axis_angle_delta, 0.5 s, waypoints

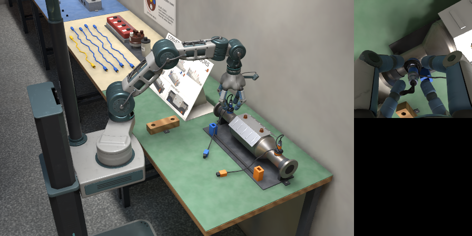R 609 48 143, 0 0 -100, -93 -37 0, 48, tips 0 -34 158, 33 0 158, 0 33 158, -33 0 158. Base. Camera -211 -1246 1118, 33 75 -57, 92 -40 0

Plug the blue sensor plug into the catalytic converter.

position: 0.0 0.0 6.6; gripper: 6.0; thumb: 0.0 -0.6 0.0; index: 0.6 0.0 0.0; middle: 0.0 0.6 0.0; ring: -0.7 0.0 0.0
base: 0.0 0.0 0.0
